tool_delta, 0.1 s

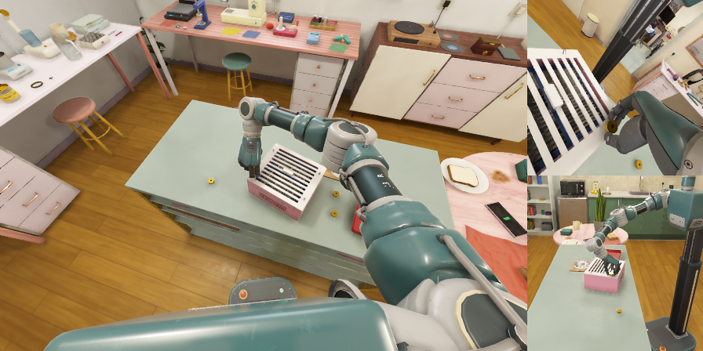R -30 594 391, -1 100 0, -9 0 -100, 21, tips 16 25 124, 24 62 126, 6 61 125, -11 43 56, -22 42 51. Base. Head -5 58. Camera 728, 0 85 53, 100 0 0

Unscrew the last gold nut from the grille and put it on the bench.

R500499500501500509503t500498500i500502499m500502500r500500500l501500500 B500500500 E501499
